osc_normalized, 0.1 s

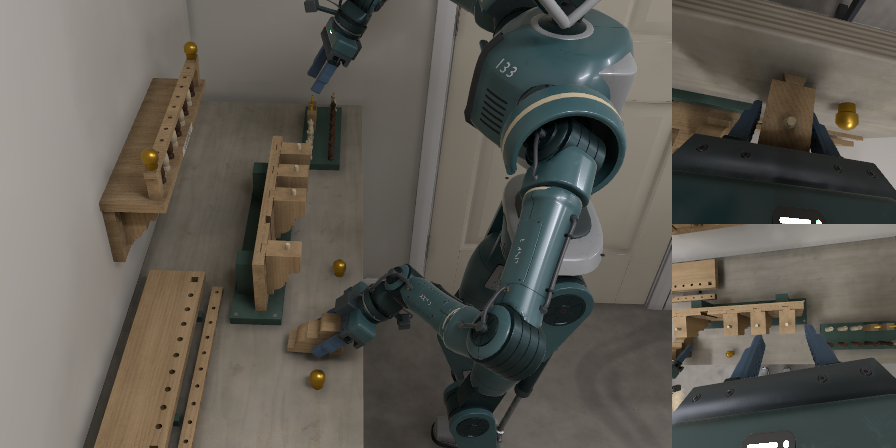R 449 -229 314, 48 8 -87, 17 -99 0, 56. L 414 237 35, 71 -4 -70, 5 100 0, 60. Base. Camera 376 1169 1094, 1 -77 -64, -100 -3 2

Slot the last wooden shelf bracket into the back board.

[0.000, 0.000, 0.000, 0.000, 0.000, 0.000, -0.03, 0.000, 0.000, 0.000, 0.000, 0.000, 0.000, 0.60, 0.000, 0.000, 0.000]
